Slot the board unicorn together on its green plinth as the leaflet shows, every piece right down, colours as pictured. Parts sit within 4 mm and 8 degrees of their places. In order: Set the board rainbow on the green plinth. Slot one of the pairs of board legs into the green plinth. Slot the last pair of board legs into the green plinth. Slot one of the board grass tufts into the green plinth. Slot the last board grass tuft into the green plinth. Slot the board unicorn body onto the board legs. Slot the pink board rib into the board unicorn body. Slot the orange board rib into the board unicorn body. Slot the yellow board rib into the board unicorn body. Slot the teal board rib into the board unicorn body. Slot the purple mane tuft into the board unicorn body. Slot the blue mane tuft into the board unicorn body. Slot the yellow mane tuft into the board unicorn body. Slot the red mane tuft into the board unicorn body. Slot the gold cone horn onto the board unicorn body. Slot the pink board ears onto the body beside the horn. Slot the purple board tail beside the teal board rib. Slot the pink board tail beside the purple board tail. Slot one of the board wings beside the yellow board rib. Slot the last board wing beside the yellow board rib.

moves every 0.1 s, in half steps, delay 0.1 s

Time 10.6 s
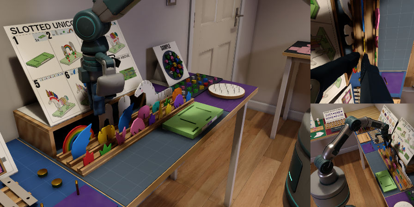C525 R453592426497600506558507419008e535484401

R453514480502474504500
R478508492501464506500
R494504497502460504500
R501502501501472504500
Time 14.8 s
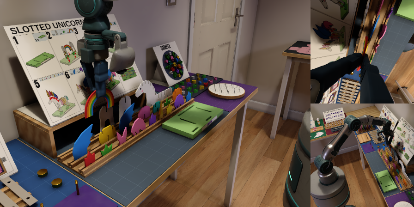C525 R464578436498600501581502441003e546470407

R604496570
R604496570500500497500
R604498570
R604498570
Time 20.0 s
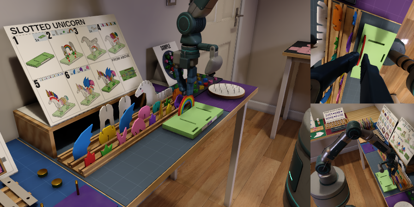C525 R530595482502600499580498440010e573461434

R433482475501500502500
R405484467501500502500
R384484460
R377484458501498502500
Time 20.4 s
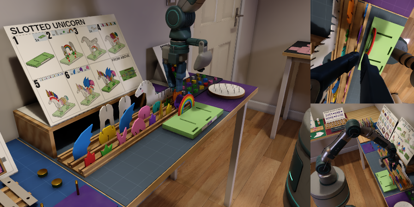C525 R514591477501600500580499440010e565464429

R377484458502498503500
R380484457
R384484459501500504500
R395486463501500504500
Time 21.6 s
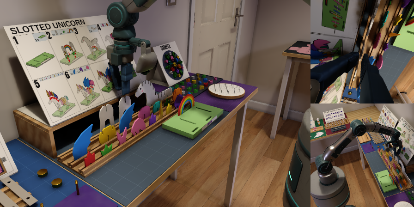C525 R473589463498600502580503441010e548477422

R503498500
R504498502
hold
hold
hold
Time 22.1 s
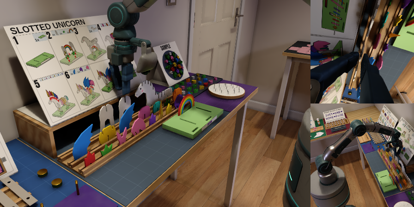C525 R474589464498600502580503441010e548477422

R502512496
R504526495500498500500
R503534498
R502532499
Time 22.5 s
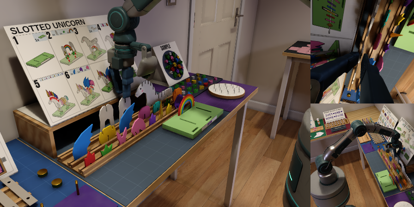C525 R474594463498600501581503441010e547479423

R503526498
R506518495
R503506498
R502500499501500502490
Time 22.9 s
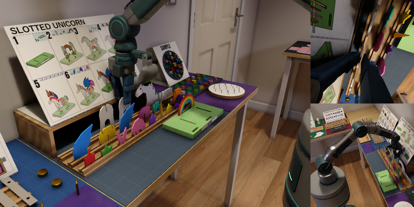C525 R474598463498600501581503441010e546481423

hold
hold
hold
R503496498
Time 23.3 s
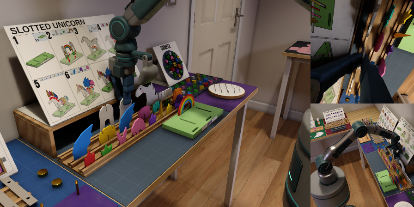C525 R474598463497600502581504441004e546480423

R503490498
R503480498
R503472498
R505466496499504498500
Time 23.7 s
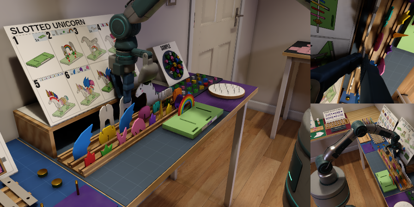C525 R474595463497600502581504441004e547479423

R507454500499518498500
R514442502499536498500
R539434509499552498500
R569432519499560499500
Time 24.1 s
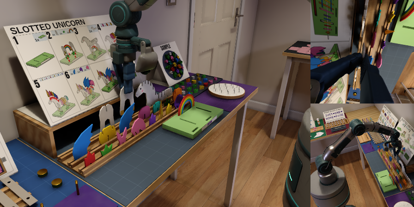C525 R478584464498600502564502424004e551472421

R599442528498558499500
R618460534497554498500
R626472535497552496500
R627472537499550497500
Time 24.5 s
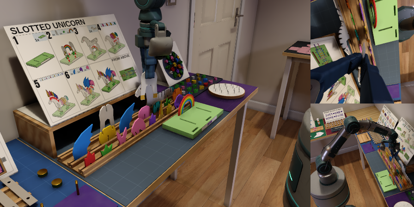C525 R501575471499600501528501404004e566459422

R627472536499550498500
R628472534498550498500
R627476534498552498500
R624484534498554498500
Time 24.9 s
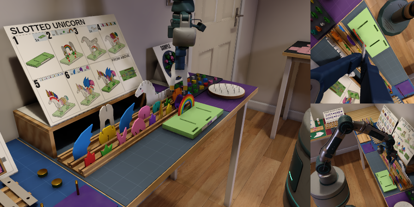C525 R528570479500600500491500400004e581449423

R607514529498554498500
R584548523498552498500
R550582514499546498500
R524598505500540500500
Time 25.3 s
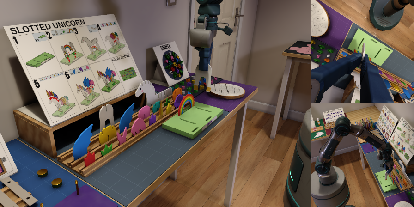C525 R546579484500600498454498411004e587450429

R509586500500528500500
R503560498500518500500
R501528497501510502500
hold
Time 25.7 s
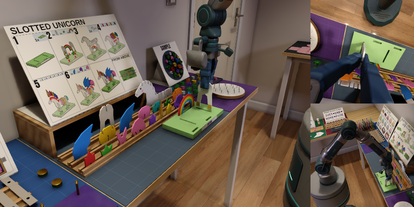C525 R547593484500600498441498419004e583456435

hold
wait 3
R500498497
R499498496
hold
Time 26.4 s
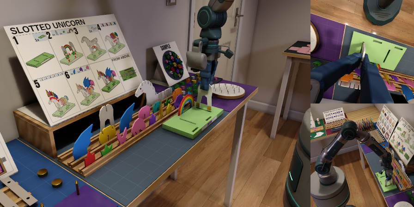C525 R547593484499600498441498420004e583456435

hold
hold
R502498499502500499500
R502498499503500498500
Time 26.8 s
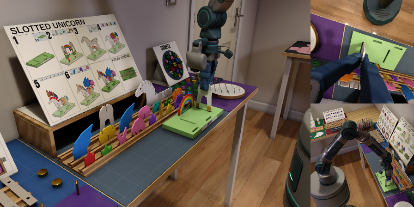C525 R546593484499600498441498420004e583456435

R500500497
R500502497
R502506499
R502508499
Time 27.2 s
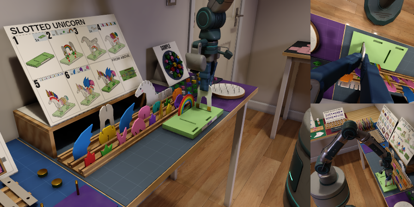C525 R546594484500600499441499419004e582457435

hold
hold
R500498497
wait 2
R500502497
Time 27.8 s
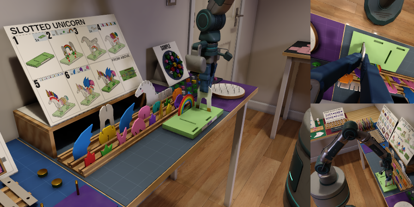C525 R546595484500600499441499419004e582457436

R502508496
hold
R500500497501500502507
hold
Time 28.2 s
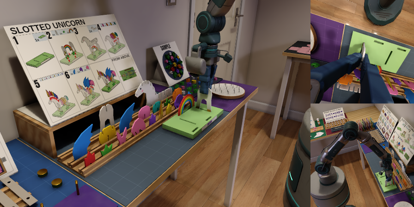C525 R546597484500600499441499419004e582458436

R500498497500500500510
R500498497500500500503
R500498497500500500495
hold
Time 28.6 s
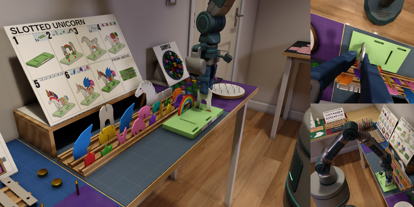C525 R546597484500600499441499420010e582458436

R499494496
R499484496
R499470496
R500456497
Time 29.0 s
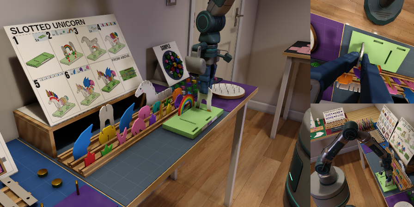C525 R546595484500600499441499420010e582456435

R502452496500496500500
R500464497500478500500
R498482497500462500500
R488490493500458500500
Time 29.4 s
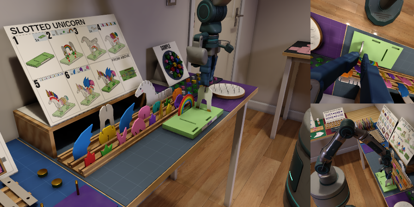C525 R546587484500600499449499414010e585453432

R475492486500462500500
R444494472502466499500
R417498460502468499500
R398498451500466500500
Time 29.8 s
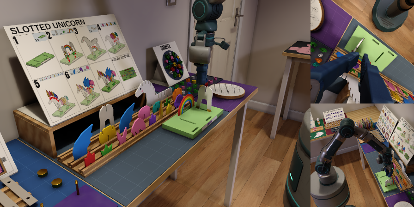C525 R537586480500600500475500403010e579454429

R392498449500462500500
R388498448500462500500
R387498448500462502500
R389500448500462502500
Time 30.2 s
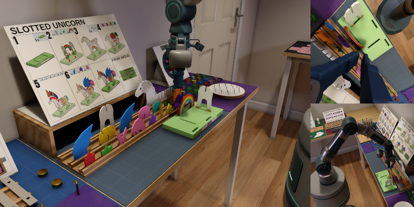C525 R514586470501600500502500400010e567459424

R388500448500462502500
R388498448500462502500
R388498447500462502500
R390500447499462502500
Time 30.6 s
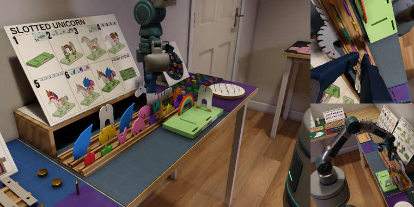C525 R490587459501600500530500405010e554467419

R391500449499464502500
R398498454499466502500
R411498459499468502500
R440502471499466502500
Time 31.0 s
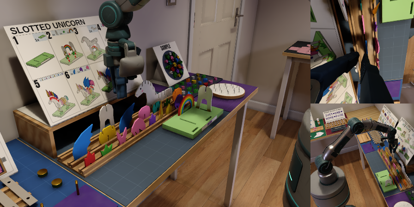C525 R467587449501600500554500416010e543478414

R467504485501464503500
R488504493500460503500
R499504499500460503500
R501502501499474501500
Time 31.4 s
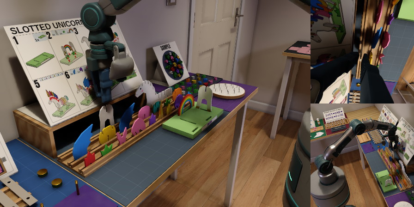C525 R460588445500600500575500434010e540482413

hold
hold
R503498498501500502500
hold
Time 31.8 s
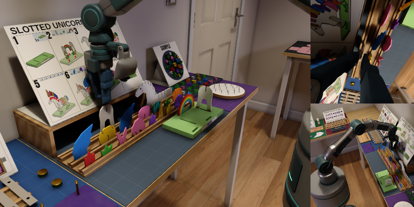C525 R460589445500600500580500440010e540482414

hold
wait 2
R504496502
hold
R504498502
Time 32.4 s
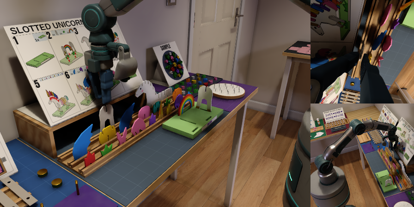C525 R460589446500600500580500440010e540482414

hold
hold
hold
R503510498
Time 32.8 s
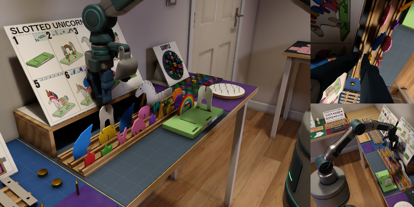C525 R461589446500600500580500440010e540482414

R503524498500498500500
R503532498
R502530499
R503524500500500500500
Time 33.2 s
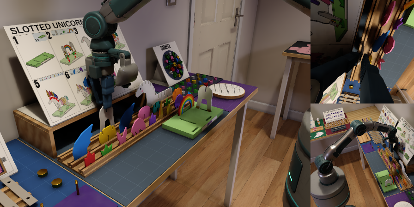C525 R461595445500600500581500441010e539485414

R503516500
R503506500
R502500499500500500490
hold
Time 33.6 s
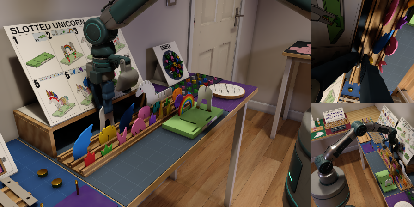C525 R461598446500600500581500441010e538486415

hold
hold
hold
hold
R504496499
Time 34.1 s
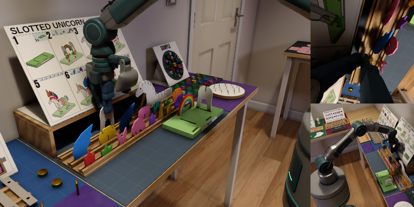C525 R461598446500600500581500441003e538486414

R504490499
R504480499
R502470499
R502464499
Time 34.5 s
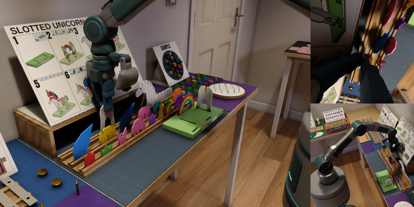C525 R461595446500600500581500441004e539484414

R503456498500508500500
R504442499500516500500
R508414501500526500500
R518396503499536498500
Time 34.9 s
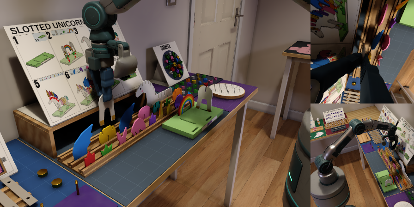C525 R461582446500600500574500432004e542478413

R542410507499546499500
R570444513499550499500
R595486520498554499500
R614516525498554499500
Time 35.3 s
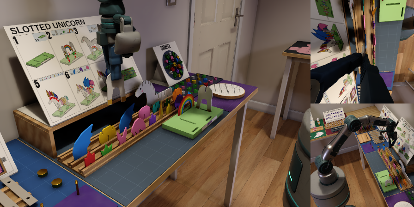C525 R474570448500600500545500411004e553465412

R624534525498554499500
R625538525501552498500
R623538526501550498500
R622538525498550498500
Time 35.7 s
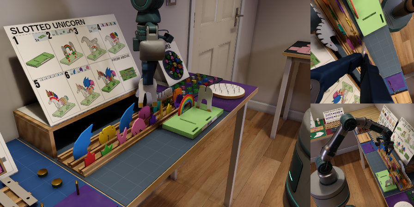C525 R500578454500600499507499400004e565456415

R621538524498550498500
R617538523500550498500
R597536518500552500500
R570536513500552500500
